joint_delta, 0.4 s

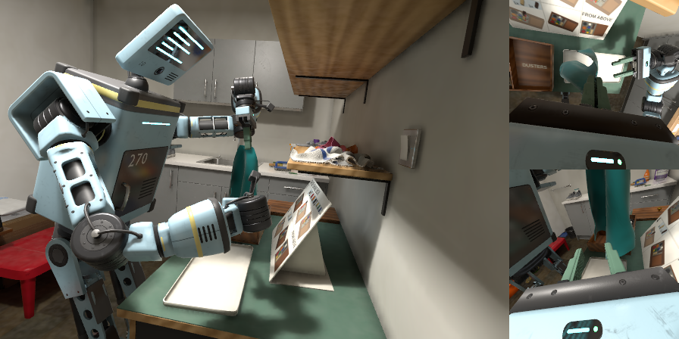R joints 55 26 -35 85 -59 88 -75, 431 -65 1031, -42 89 -17, 90 43 2, 39. L joints 109 30 -65 111 -86 98 81, 426 71 1193, 19 -24 -95, -4 -97 24, 2. Torso joints 485. Base. Camera 613 -847 1259, -17 97 -15, 98 18 9

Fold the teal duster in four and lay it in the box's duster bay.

R472511507540490459517500 L500500500501500500500498 B500500500
